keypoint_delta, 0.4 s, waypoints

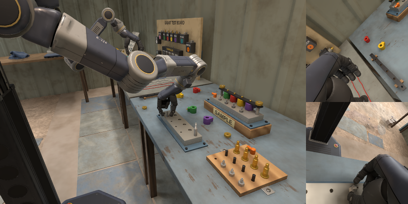R 41 378 714, 0 100 0, -98 0 19, 10, tips 15 29 124, 15 65 125, 7 43 74, -10 40 66, -21 39 59. L -115 174 1054, 0 100 0, -99 0 -15, 39, tips 15 -20 124, 21 -75 125, 4 -74 125, -12 -75 122, -27 -77 109. Base. Camera 425, -2 41 91, 100 5 0

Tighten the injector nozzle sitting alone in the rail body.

R500500500493500502507500499t500502500i501492500m500500499r500500500l499500500 L500500501499499498499499499t500500500i500500500m500500500l500500500 B500500500
